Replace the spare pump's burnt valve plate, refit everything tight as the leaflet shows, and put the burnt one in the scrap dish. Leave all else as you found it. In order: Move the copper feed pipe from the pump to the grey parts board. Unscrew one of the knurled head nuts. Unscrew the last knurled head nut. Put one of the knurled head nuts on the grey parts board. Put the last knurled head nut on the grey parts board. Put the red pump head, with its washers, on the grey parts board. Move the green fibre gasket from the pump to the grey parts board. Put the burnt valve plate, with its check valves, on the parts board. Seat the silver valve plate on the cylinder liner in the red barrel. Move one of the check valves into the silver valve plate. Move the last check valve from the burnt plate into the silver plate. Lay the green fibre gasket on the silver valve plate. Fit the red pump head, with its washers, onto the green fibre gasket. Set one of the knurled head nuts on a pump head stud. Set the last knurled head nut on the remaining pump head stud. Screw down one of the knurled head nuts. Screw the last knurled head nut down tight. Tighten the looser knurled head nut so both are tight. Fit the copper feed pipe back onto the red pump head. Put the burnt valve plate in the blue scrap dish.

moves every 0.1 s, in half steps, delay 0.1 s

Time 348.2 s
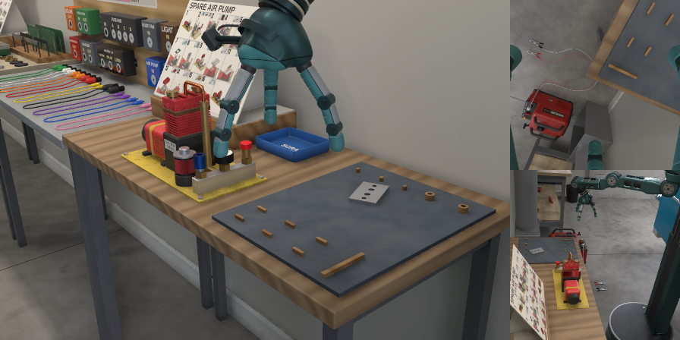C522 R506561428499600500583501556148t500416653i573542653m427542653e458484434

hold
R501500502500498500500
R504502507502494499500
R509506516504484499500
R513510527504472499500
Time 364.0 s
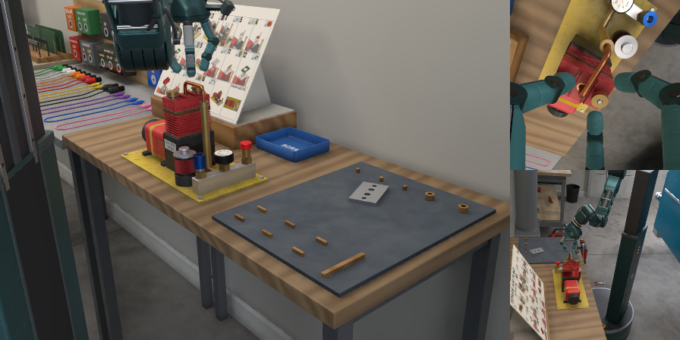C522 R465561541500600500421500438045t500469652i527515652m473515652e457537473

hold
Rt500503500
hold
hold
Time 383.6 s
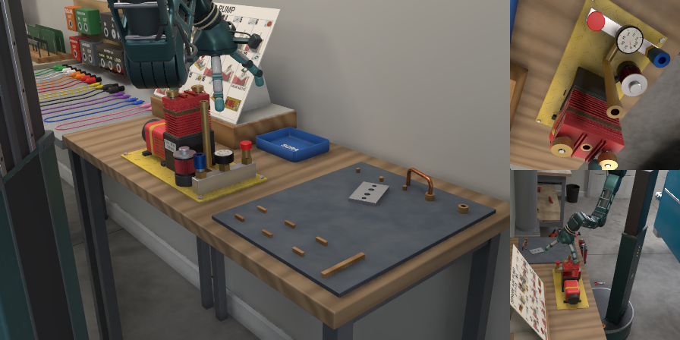C522 R478577536500600501418501442148t500392635i594554638m406554638e462542463

hold
hold
hold
Rm501500500
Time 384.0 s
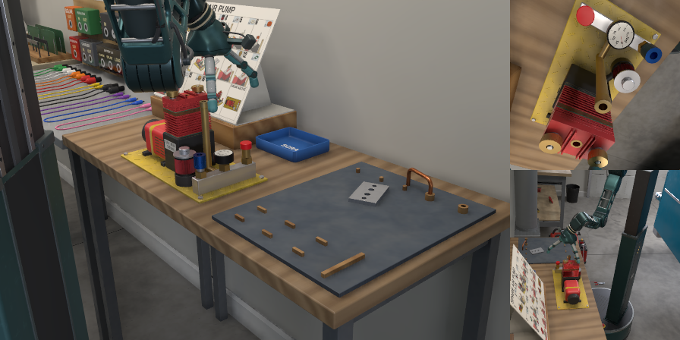C522 R476576534500600500419500441148t500392635i594554638m403556636e462543462

Rm501499501
R505502494m502499501
R503502484
R502502474m503498502
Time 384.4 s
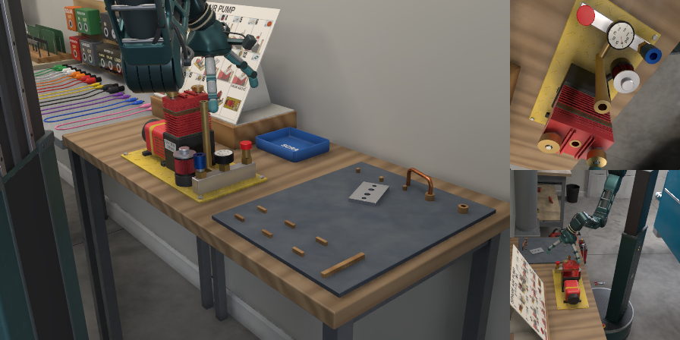C522 R476577534500600500420500441148t500392635i594554638m403556636e462543461

R509502470
R521502474m504498503
R532502482
R538502494m504498503
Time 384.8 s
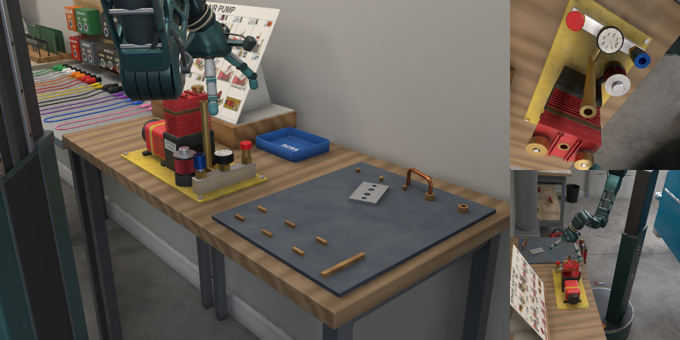C522 R477577529500600500420500440148t500392635i594554638m403556636e463545457

R542500514m504498503
R544500534
R516500552m503498502
R480502550m499500499
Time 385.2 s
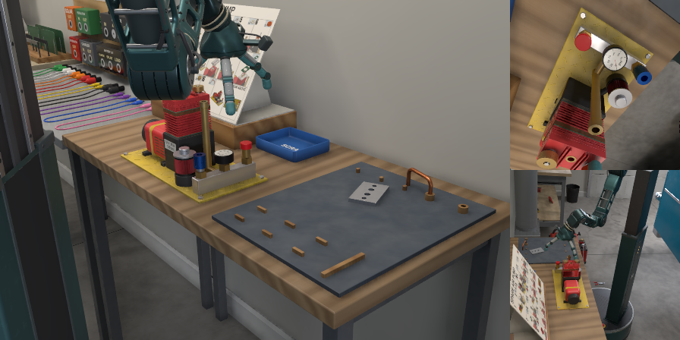C522 R485577532500600500421500439148t500392635i594554638m407554639e466543462

R462498525m498501498
R463498495
R471498480m498501498
R477500474m497502498
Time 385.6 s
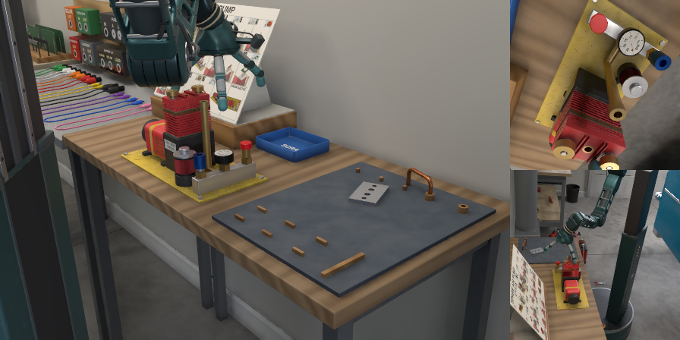C522 R479577537500600501419501441148t500392635i594554638m407554638e463541463

R487502466
R498500461
R510500465
R521502473m503498502
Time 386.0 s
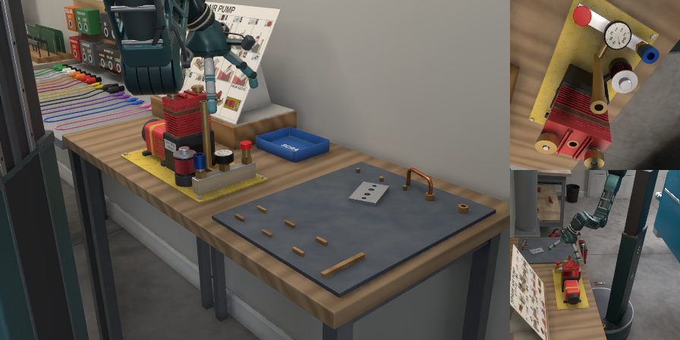C522 R475576531500600501419500441148t500392635i594554638m402556635e462544459

R531504484
R538504494
R544502513m503498502
R546500532m503498502
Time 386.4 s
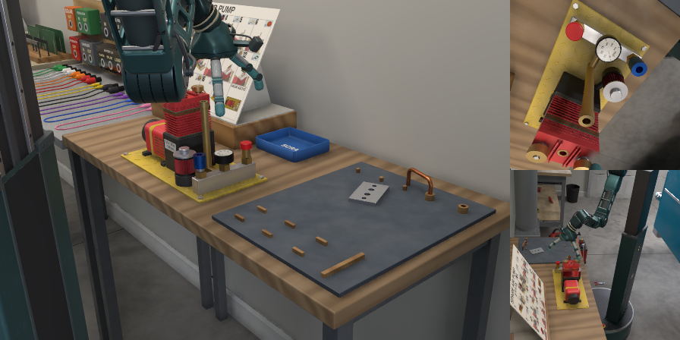C522 R481577528500600500421499438148t500392635i594554638m404556636e465545457

R519500553
R482504556
R463502528m499501499
R461498496
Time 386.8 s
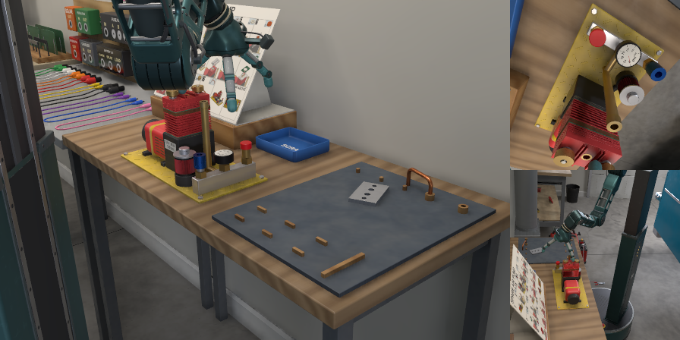C522 R482577538500600500420500439148t500392635i594554638m407554638e464541464

R469496476m498501499
R478498471
R490502468
R500502466
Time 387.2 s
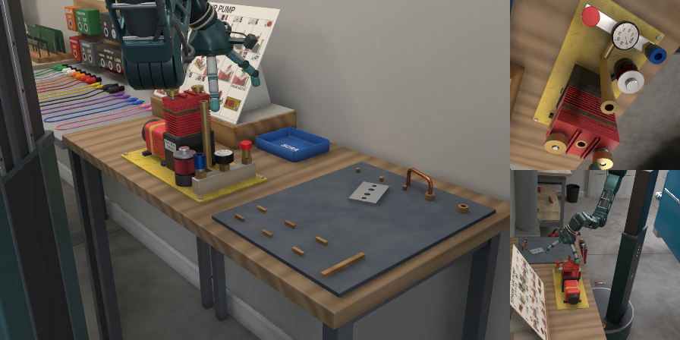C522 R476576534500600500419501441148t500392635i594554638m403556636e462543461

R511502469
R523502472
R532502482m504497503
R538502494m505497504
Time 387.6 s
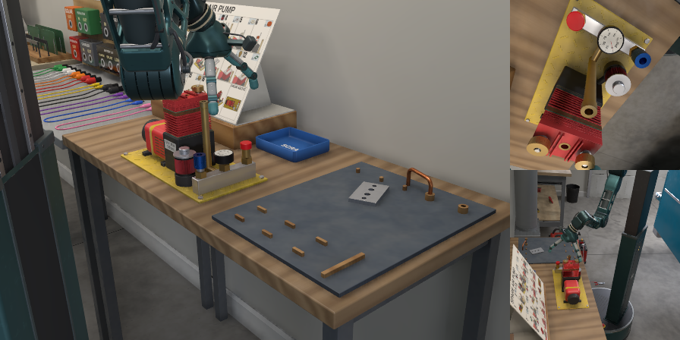C522 R477576529500600500420500440148t500392635i594554638m402557635e463545457

R544502513m505497503
R546502532m505497503
R519502553
R482504556m499500500
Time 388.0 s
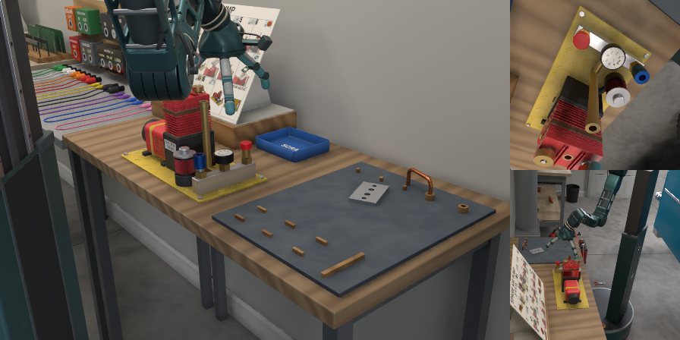C522 R485576531500600501421500438148t500392635i594554638m408553639e466543461

R465500528m497502498
R462498493m497502498
R469496476
R480498475
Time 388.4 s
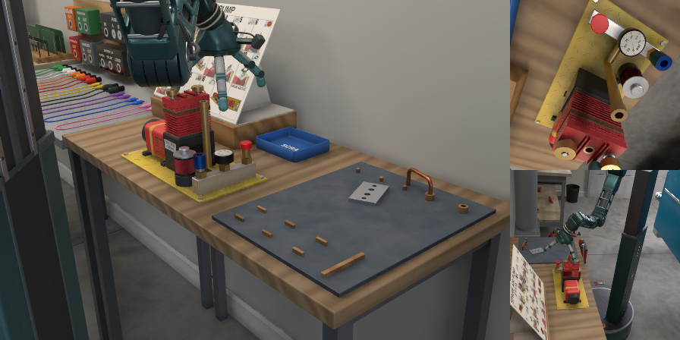C522 R478577537500600501419501441148t500392635i594554638m406554638e463542463

R489502478
R498502486
hold
hold
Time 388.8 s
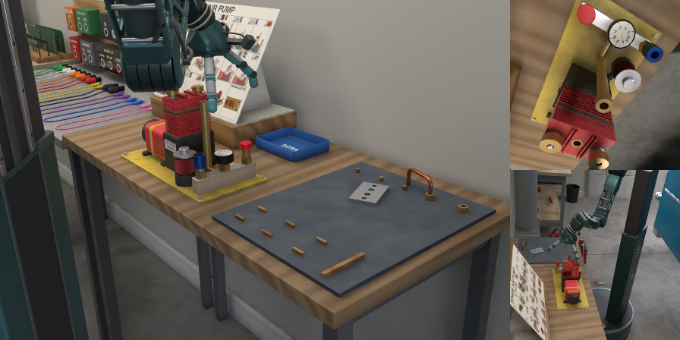C522 R476577535500600500419500441148t500392635i594554638m404556636e462542462

hold
Rm502499501
R504502492m503498502
R505502482
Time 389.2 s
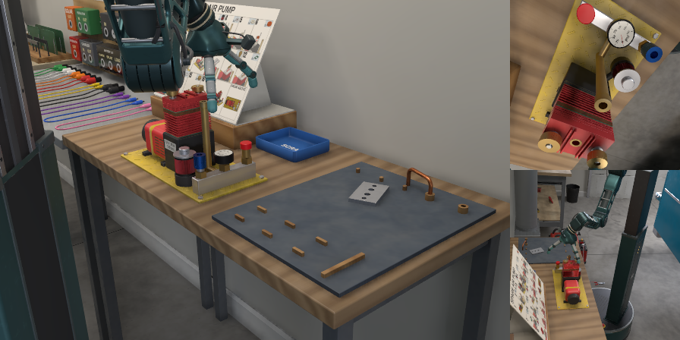C522 R475577534500600500419500441148t500392635i594554638m404556636e462543462

R506502471m503498502
R515502468
R525502471m504498503
R534502481m504497503
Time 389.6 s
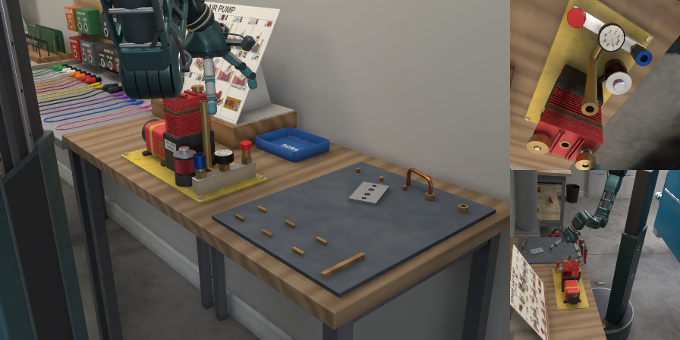C522 R476576529500600500420500440148t500392635i594554638m404555636e462545458

R541502496
R545502515m504498502
R542500533
R511498547m500500501
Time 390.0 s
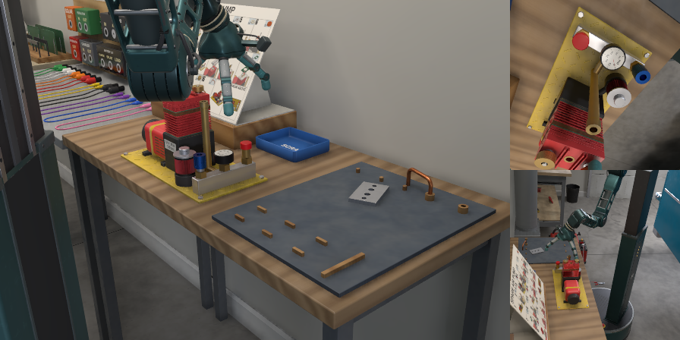C522 R485577531500600500420500439148t500392635i594554638m409553639e466544460

R479500546m497502498
R463500522m497502498
R463498495
R471498482
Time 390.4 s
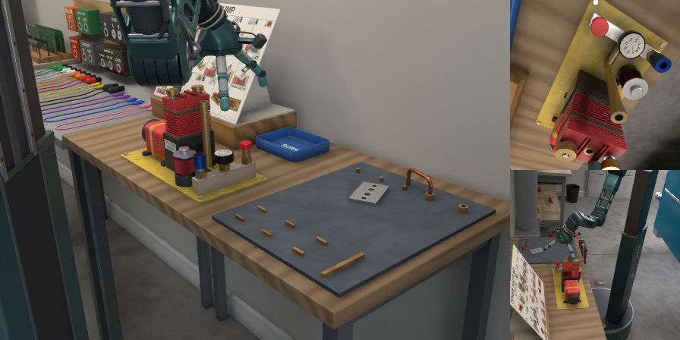C522 R479577537501600500420501441148t500392635i594554638m407554638e463541464

R477502474
R487502464m499501499
R496500459
R511500463
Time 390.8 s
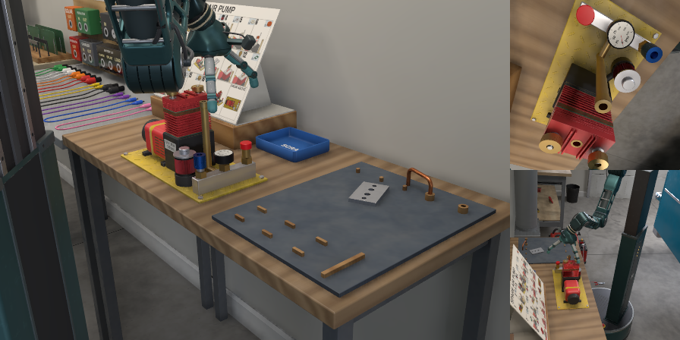C522 R475576533500600501419500441148t500392635i594554638m402556635e462544460

R524502469m503498502
R533504483m504498503
R539504496m504498503
R545502515m504498502
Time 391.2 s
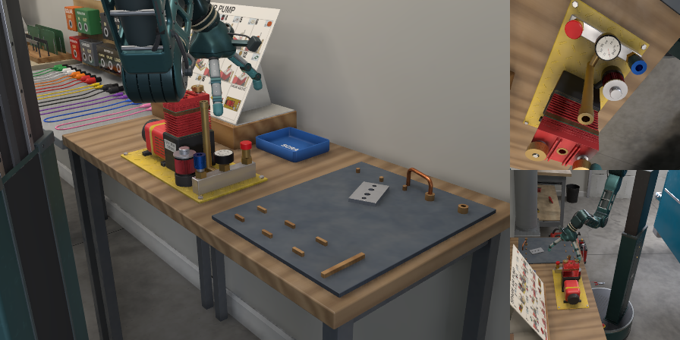C522 R480577528500600500421500439148t500392635i594554638m404556636e464545457

R544500532
R517502553m504498502
R481504552m499501499
R464500526m497502498
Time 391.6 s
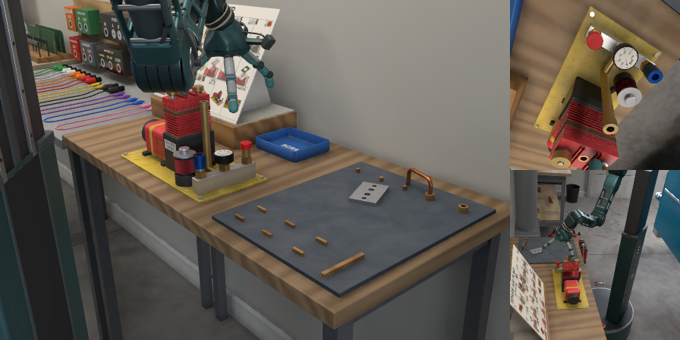C522 R483577537500600500420500439148t500392635i594554638m409553639e465541464

R463498495m496502498
R469498476m497502498
R475500474m497502498
R476502476
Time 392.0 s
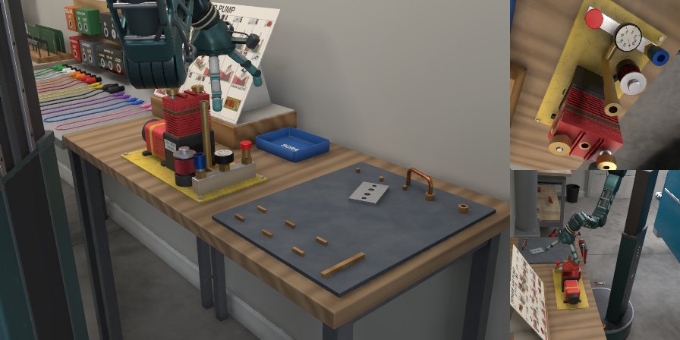C522 R476577535500600500419500442148t500392635i594554638m403556636e462542463

R478500484
R486500494m502499501
Rm502499501
hold
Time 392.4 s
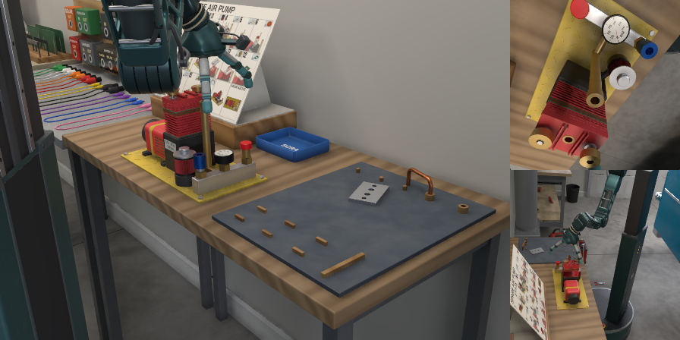C522 R473577533500600500420500440148t500392635i594554638m405555637e461543461

hold
R523500526
R543498551
R561498554
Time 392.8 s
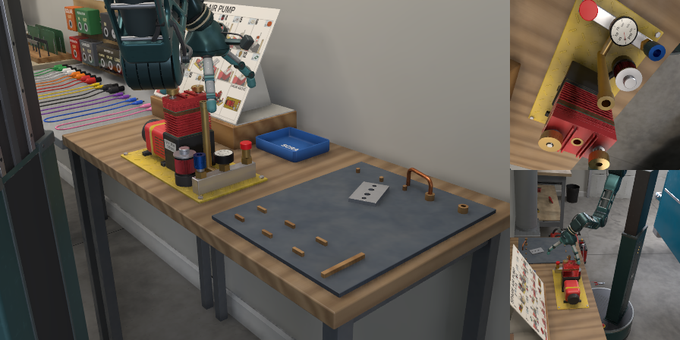C522 R478577539500600500420500440148t500392635i594554638m406554637e463540466

R565500540
R553500508
R533498479
R522498470
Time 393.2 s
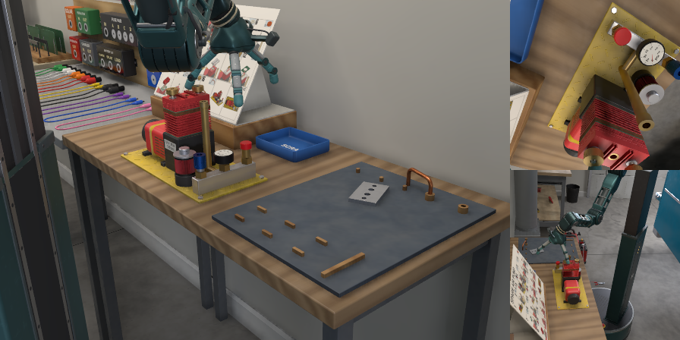C522 R488577543500600500420500440148t500392635i594554638m403556636e468538468

R525500471m502499502
R532500482m503498502
R536502495m504498503
R544502513m505497504
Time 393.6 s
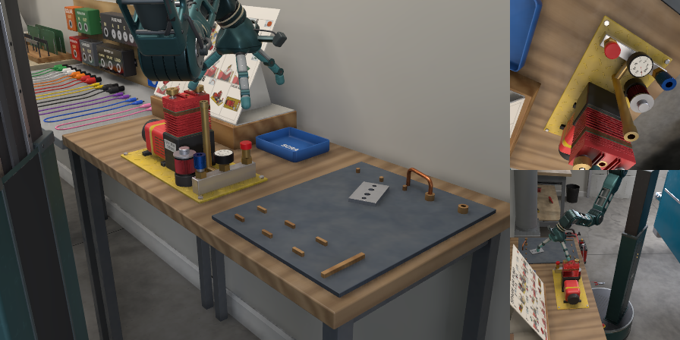C522 R492576538500600500421500439148t500392635i594554638m402556635e469539466

R543502530500504500500m505497503
R518500551
R479504553m501499500
R462500525m498501499
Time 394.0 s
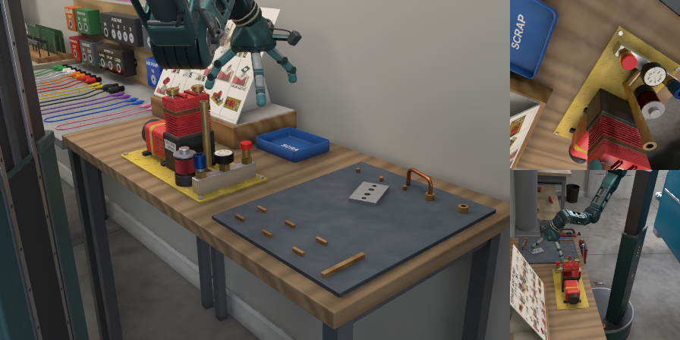C522 R496577546499600500421499439148t500392635i594554638m409553639e472534472

R462498491m497502498
R471498475
R479500473m497502498
hold
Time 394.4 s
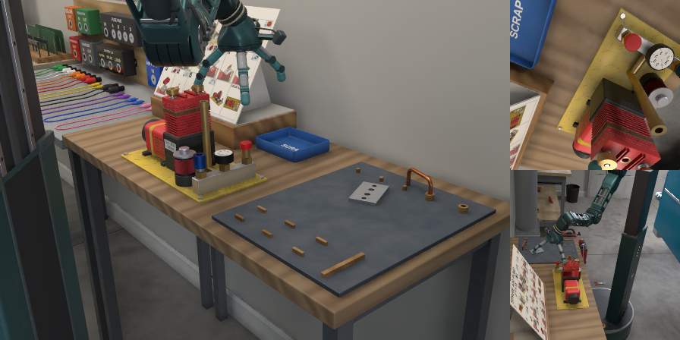C522 R490577546500600501418500442148t500392635i594554638m404555636e468535471

R495500483
hold
Rm503498502
hold
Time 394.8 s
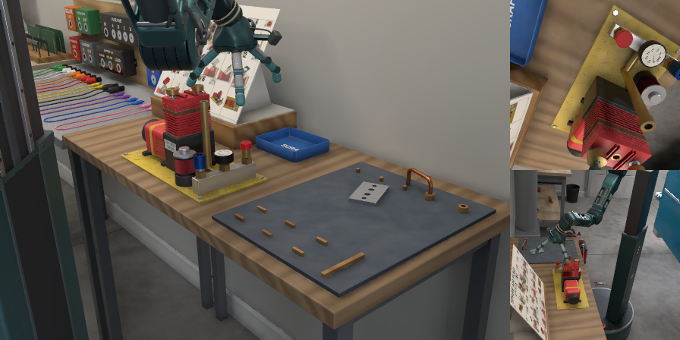C522 R489576544500600500419500441148t500392635i594554638m403556635e468536470

Rm504498502
R504502492m504498502
R503502482m504498502
R504504472m503498502
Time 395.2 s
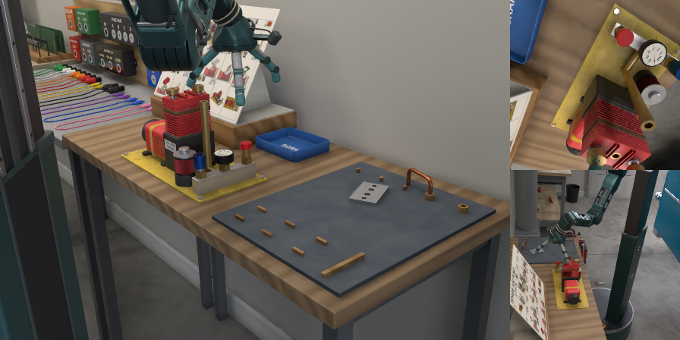C522 R488576543499600501420500440148t500392635i594554638m405555637e468537469

R513504469
R525502473
R534502481m504498502
R538502494
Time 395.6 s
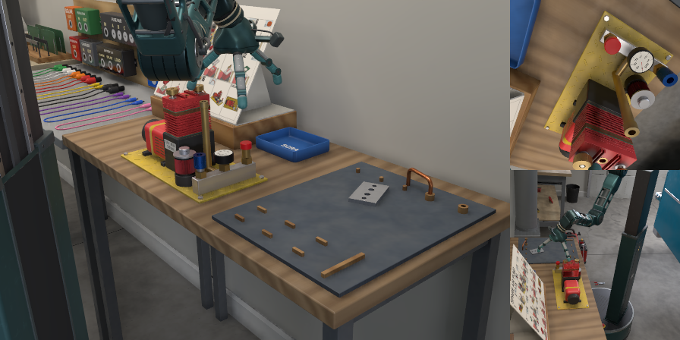C522 R491576538500600500421500439148t500392635i594554638m406554638e469540465

R544502513
R542502533
R512500544m497502498
R476498545
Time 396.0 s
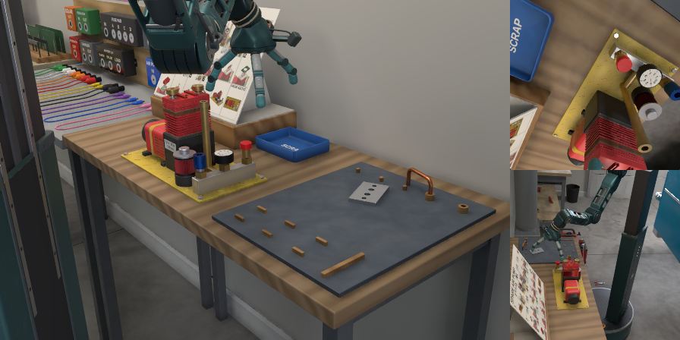C522 R498577544499600500420499440148t500392635i594554638m409553639e472535470

R461498523
R463498495m498501499
R471500480
R476502472
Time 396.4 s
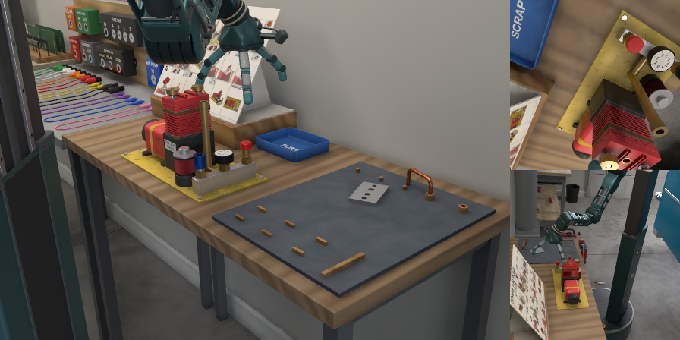C522 R491577546500600500419500441148t500392635i594554638m405555637e469535472

R485500467m499500499
R497500463m501499501
R510502465
R523502472m503498502
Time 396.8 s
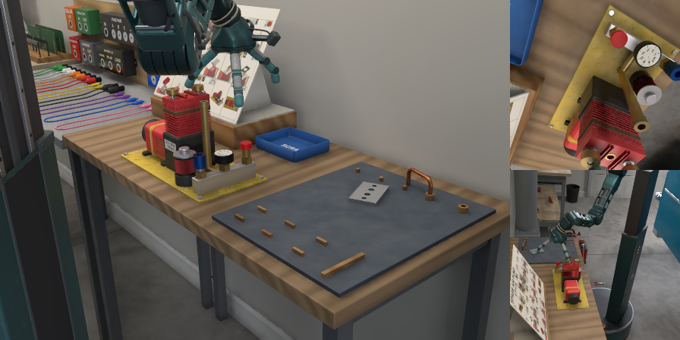C522 R488576540500600501420500440148t500392635i594554638m403556635e468539467

R533504483
R538504494m504497503
R546502513m504498503
R544500532m503498502
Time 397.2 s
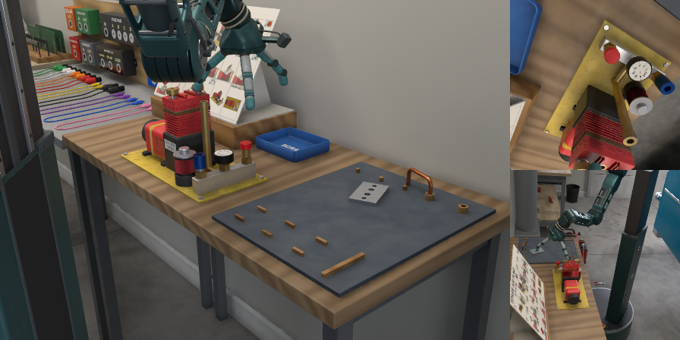C522 R495577538500600500421499438148t500392635i594554638m406554638e471539466

R514498550
R478500549m499500499
R462500525
R463498495m498501498
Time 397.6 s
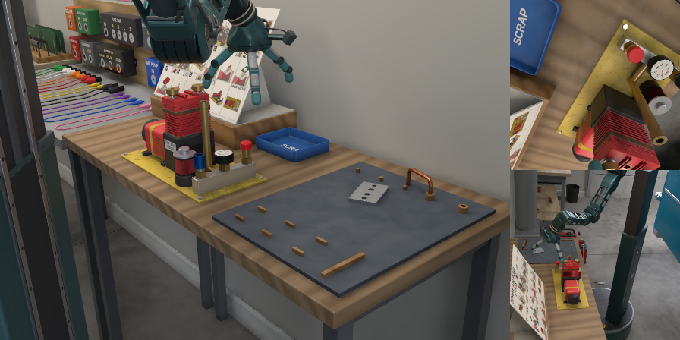C522 R494577547500600500420500440148t500392635i594554638m407553638e471533473

R470498478m498501499
R479500473m497502498
R487502464
R496500461
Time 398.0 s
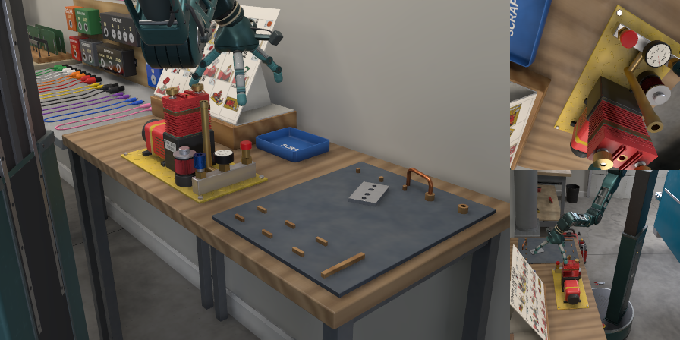C522 R489577544500600500419500442148t500392635i594554638m403556635e468537470

R509500463
R523502472m503498502
R533504483
R538504494m504498503
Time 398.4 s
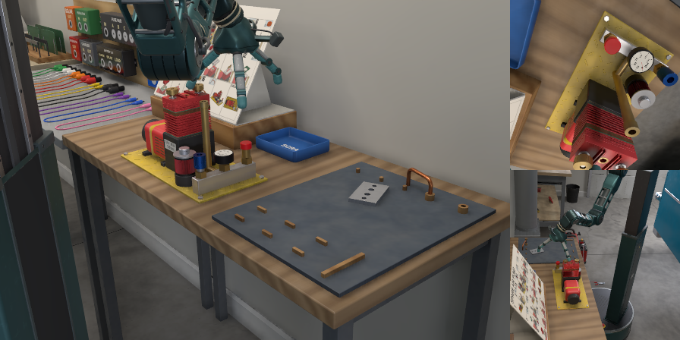C522 R491576538500600500420500440148t500392635i594554638m404556636e469540466

R546502513m504498502
R546500532m503498502
R519500553m503498502
R481504552m499500499
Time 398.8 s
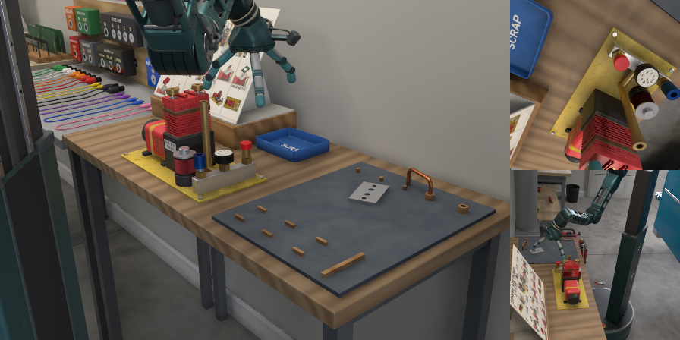C522 R498577543499600500421499439148t500392635i594554638m407553638e472536470

R462502527m498501499
R463498495
R469496476
R479498473
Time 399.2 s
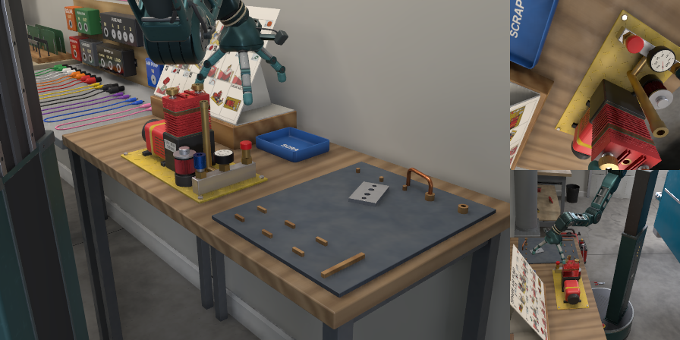C522 R490577546500600501419501441148t500392635i594554638m405555637e469535472

R489500478
R498500486m502499501
hold
Rm503498502
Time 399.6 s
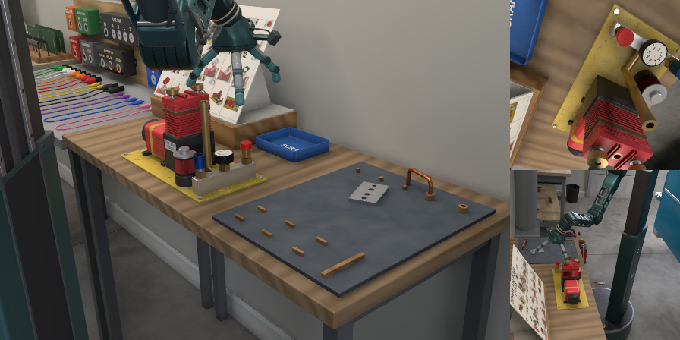C522 R488576544500600500419500441148t500392635i594554638m404556636e468536470

hold
hold
R507502481
R507502470m503498502
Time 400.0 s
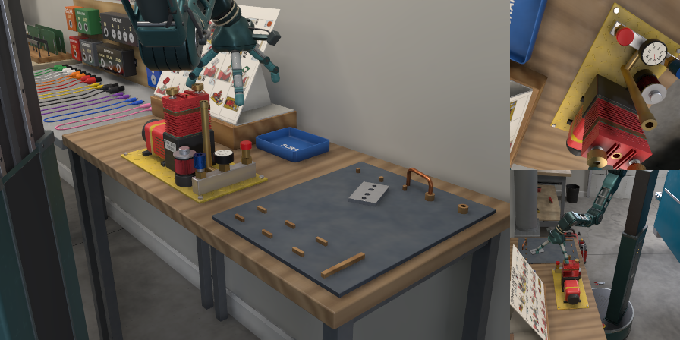C522 R488576544499600501420500441148t500392635i594554638m404555636e468537469

R515502468
R526502471
R536504480m504497503
R540504494
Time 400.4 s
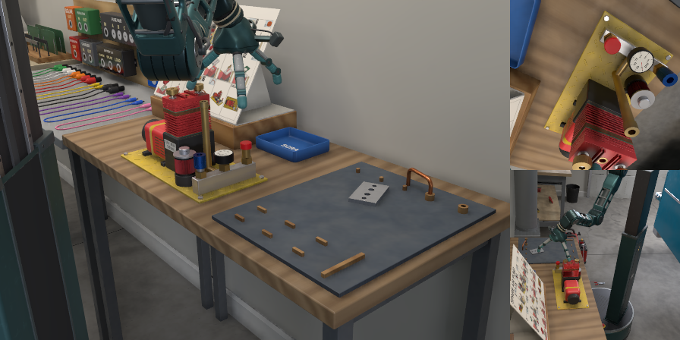C522 R491577538500600500421500439148t500392635i594554638m405555637e469540465

R545502515m503498502
R542500533
R512498546m501500500
R476500545m498501499
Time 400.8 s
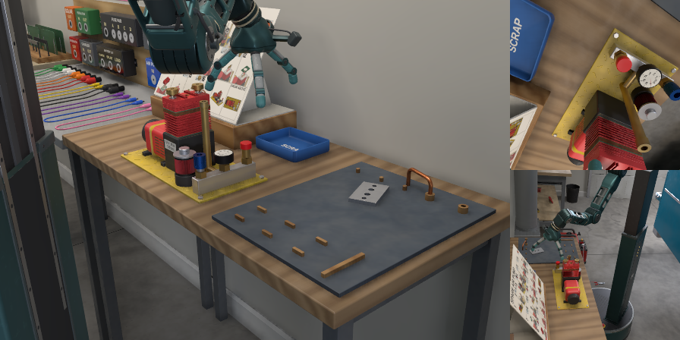C522 R498577544499600500420499440148t500392635i594554638m408553639e472535470

R461498523m497502498
R463498495
R471500480
R477502474
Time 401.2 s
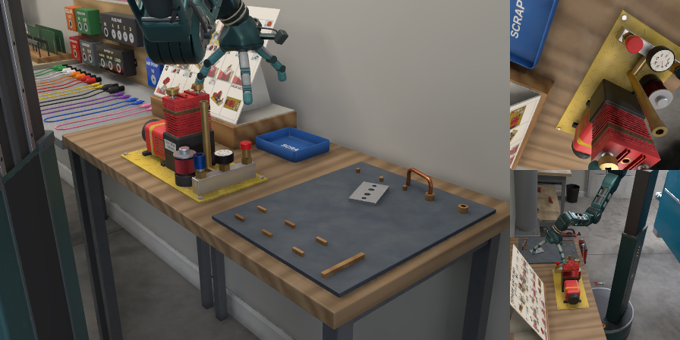C522 R491577546500600501419500441148t500392635i594554638m405555637e469535472

R487502466
R498500461
R511502461
R524504469m503498502
